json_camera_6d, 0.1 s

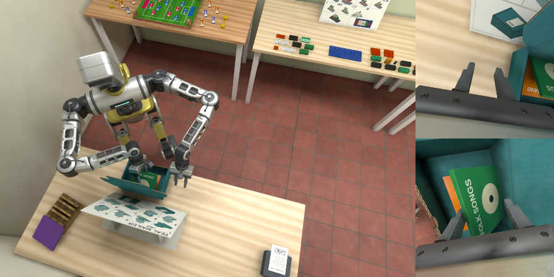R -347 205 1372, 5 75 66, -22 65 -72, 72. L -139 234 1326, -10 81 57, -97 -21 12, 38. Base. Camera 2188, -2 -43 -90
{"right": {"position": [-0.347, 0.205, 1.372], "rotation": [0.974, 0.107, -0.199, -0.220, 0.653, -0.725], "gripper": 0.072}, "left": {"position": [-0.139, 0.234, 1.326], "rotation": [-0.219, 0.543, -0.811, -0.970, -0.209, 0.122], "gripper": 0.038}, "base": [0.000, 0.000, 0.000]}

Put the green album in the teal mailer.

{"right": {"position": [-0.344, 0.207, 1.401], "rotation": [0.975, 0.147, -0.168, -0.223, 0.703, -0.676], "gripper": 0.072}, "left": {"position": [-0.139, 0.234, 1.326], "rotation": [-0.219, 0.543, -0.811, -0.970, -0.209, 0.122], "gripper": 0.038}, "base": [0.000, 0.000, 0.000]}
